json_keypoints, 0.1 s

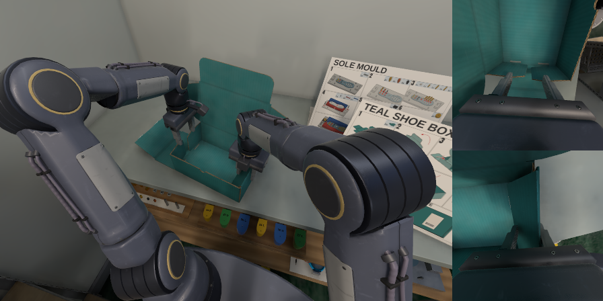R 412 114 58, 0 0 -100, -12 -99 0, 41. L 451 358 108, 2 0 -100, -99 13 -2, 64. Base. Head 23 50. Camera 43 32 630, 59 24 -77, 39 -92 0
{"right": {"points": [411.9, 113.5, 178.0, 415.2, 143.9, 58.0, 408.2, 83.5, 58.0]}, "left": {"points": [447.9, 357.1, 228.3, 409.0, 363.2, 107.4, 492.3, 352.0, 109.3]}, "base": [0.0, 0.0, 0.000], "head": [0.397, 0.881]}

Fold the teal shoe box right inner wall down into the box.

{"right": {"points": [411.7, 112.9, 177.8, 415.0, 143.0, 57.9, 408.0, 83.0, 57.8]}, "left": {"points": [447.7, 356.7, 226.8, 408.1, 362.9, 106.2, 491.4, 351.8, 107.5]}, "base": [-0.1, -0.2, 0.000], "head": [0.396, 0.879]}
